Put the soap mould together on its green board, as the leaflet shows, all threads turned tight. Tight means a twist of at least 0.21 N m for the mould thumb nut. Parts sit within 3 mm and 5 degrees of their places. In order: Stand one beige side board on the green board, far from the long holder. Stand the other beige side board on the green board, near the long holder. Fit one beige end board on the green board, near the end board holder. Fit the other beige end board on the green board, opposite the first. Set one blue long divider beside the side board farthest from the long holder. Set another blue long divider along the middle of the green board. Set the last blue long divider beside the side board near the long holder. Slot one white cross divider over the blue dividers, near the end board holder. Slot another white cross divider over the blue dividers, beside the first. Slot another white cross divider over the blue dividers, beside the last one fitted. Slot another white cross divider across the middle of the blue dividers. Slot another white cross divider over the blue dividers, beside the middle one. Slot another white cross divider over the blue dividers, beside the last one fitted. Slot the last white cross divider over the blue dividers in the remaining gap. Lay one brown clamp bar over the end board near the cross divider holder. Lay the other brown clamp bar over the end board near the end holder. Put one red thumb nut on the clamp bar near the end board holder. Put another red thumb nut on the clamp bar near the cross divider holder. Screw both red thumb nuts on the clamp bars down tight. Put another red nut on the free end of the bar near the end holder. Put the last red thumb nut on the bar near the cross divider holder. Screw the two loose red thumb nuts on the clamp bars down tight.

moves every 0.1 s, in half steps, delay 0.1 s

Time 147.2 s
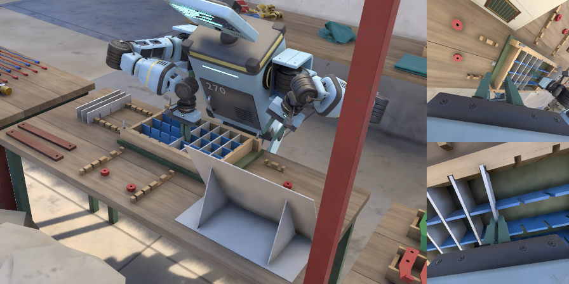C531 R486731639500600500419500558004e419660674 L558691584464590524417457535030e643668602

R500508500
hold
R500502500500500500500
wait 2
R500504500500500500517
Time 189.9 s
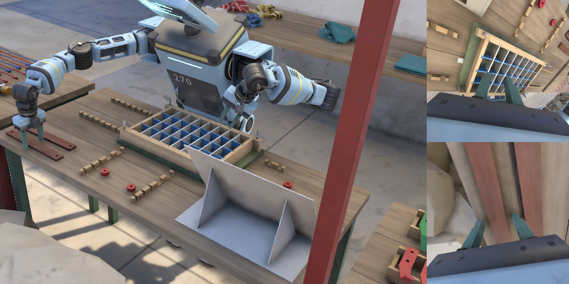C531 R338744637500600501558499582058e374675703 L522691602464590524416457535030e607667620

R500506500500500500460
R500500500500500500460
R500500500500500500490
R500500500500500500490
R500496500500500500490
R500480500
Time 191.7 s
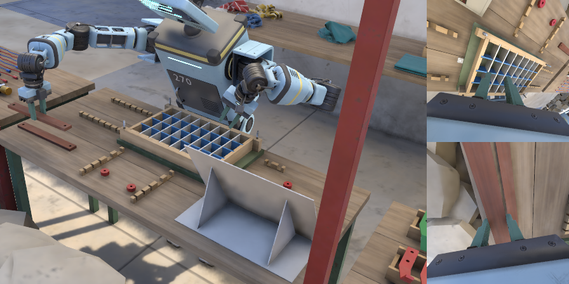C531 R348714640499600500549500587035e368657714 L522691602464590524416457535030e607667620

R607496540500452498500e483486550 Le500500500
R615500543502452498500
R617500545502452498500
R615498545500452500500
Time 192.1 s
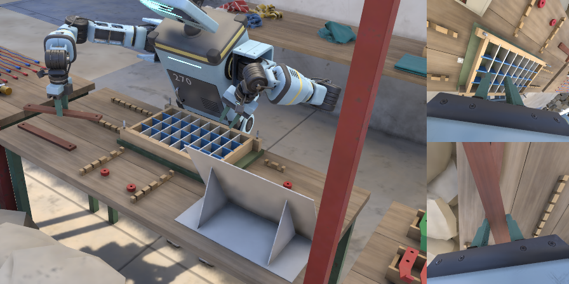C531 R370713649499600500515500599035e365654725 L522691602464590524416457535030e607667620

R615500545500450500500
R615500543502450498500
R615500541502452498500e506490488
R615500541500452498500e510486480
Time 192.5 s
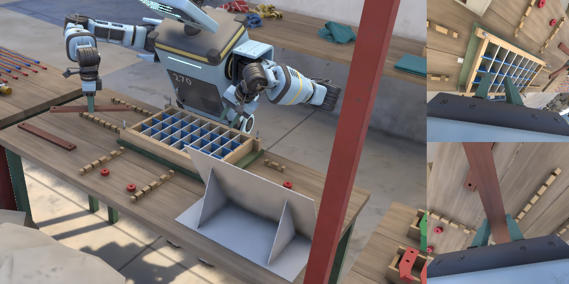C531 R395713659499600500478500598035e364653729 L522691602464590524416457535030e607667620

R617500543500452498500e511486472
R617500543500452498500e517484460
R613500541502452498500
R593500534502454500500
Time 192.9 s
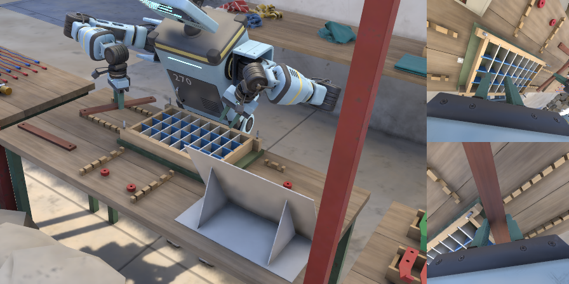C531 R423713669500600499441500581035e368649720 L522691602464590524416457535030e607668620

R571500526500456500500
R548502517500466498500
R532502511500478498500
R530504511500488498500
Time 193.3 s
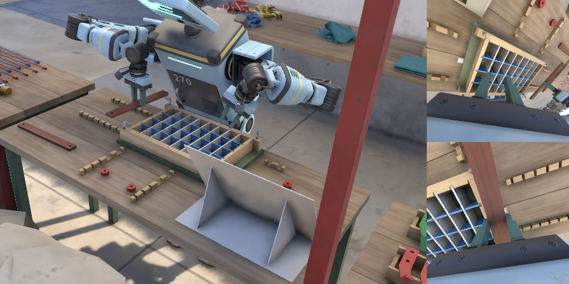C531 R436713674499600499421500562035e371648713 L522691602464590524416457535030e607668619

R536506513
R532512511
R522516507
R512510504
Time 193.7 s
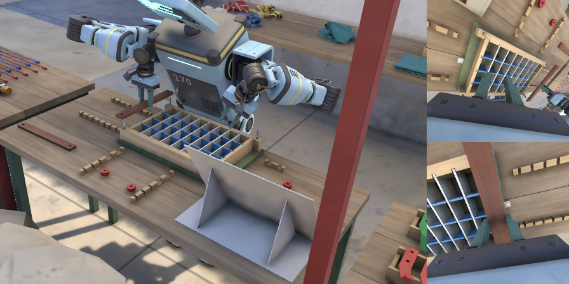C531 R444714677500600499418501557035e374648708 L522691602464590524416457535030e607668620

R504502502
hold
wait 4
R500502500
R498506500
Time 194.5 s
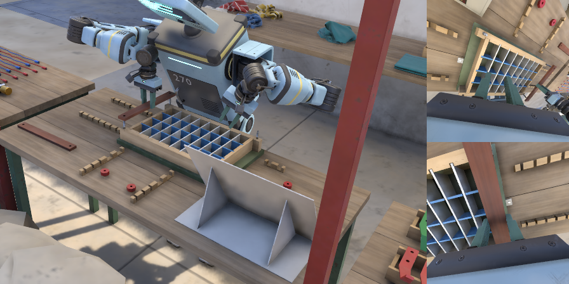C531 R445716678500600499418501558035e375649707 L522691602464590524416457535030e607668620

R498510500
R500512500
R500512500
R500510500
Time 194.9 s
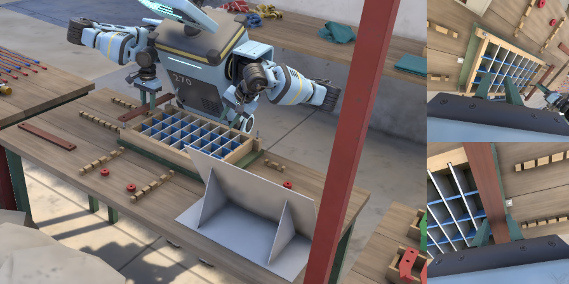C531 R445718677500600499418501558035e374650706 L522691602464590524416457535030e607668620

R500510500
R500510500
R500510500e502498498
R500510500
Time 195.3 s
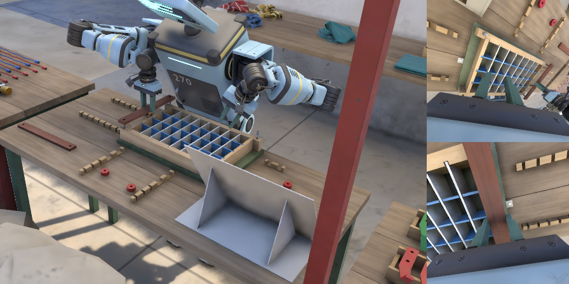C531 R445721677500600499418501558035e374651706 L522691602464590524416457535030e607668620

R500510500
R500512500
R500512500
R500510500
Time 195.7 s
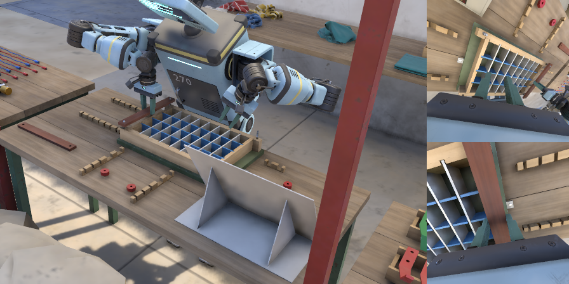C531 R445723677500600499418501558035e374653705 L522691602464590524416457535030e607668620

R500510500
R500510500
R500510500
R500510500
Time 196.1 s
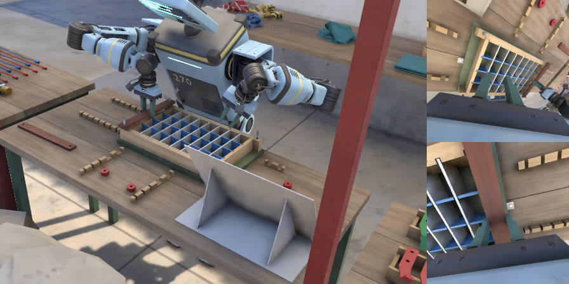C531 R445725677500600499418501558035e374654705 L522691602464590524416457535030e607668620

R500510500
hold
hold
R500502500500500500517
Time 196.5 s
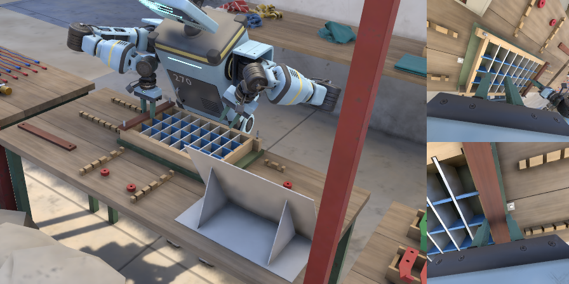C531 R445727677500600499418501558035e374655704 L522691602464590524416457535030e607667620

hold
hold
hold
R498496500
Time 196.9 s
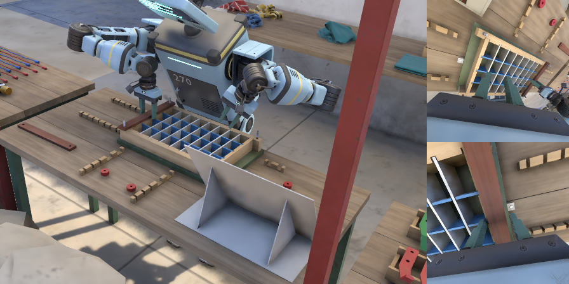C531 R445727677500600499418501558052e374655704 L522691602464590524416457535030e607668620

R492480498
R480466494500504500508
R462470491500516500500
R442482485500530500500
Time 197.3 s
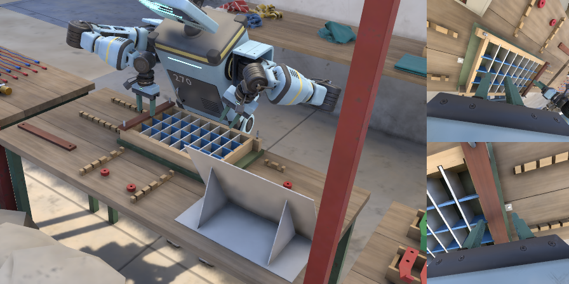C531 R442722677500600499420501560060e373653707 L522691602464590524417457535030e607668620

R414490480500542500500
R393496474500548500500e468500579
R387498475500550500500e476502573
R387498475500550502500
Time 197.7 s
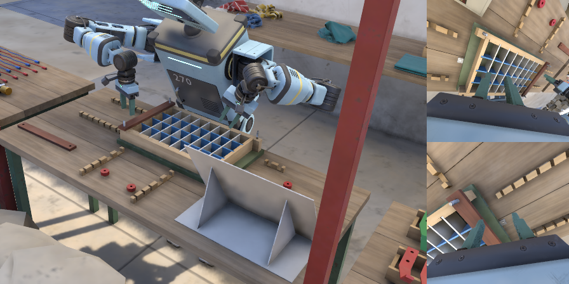C531 R421720672500600499443501582060e366653722 L522690602464590524417457535030e607667620

R387498473500550502500
R387496473500550500500
R387498475500550500500
R385498473500548502500
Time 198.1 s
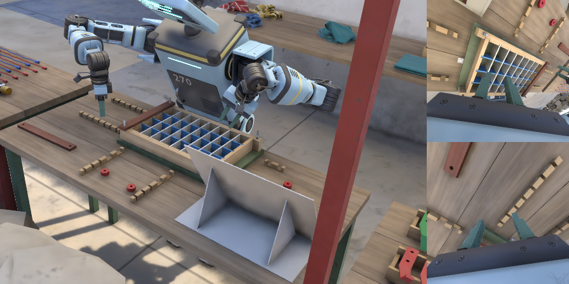C531 R393720666501600500483500599060e362656735 L522691602464590524417457535030e607668620

R385500473500548502500e498502510
R387500473500550502500e500498500
R387496473500550502500
R391498472500550500500
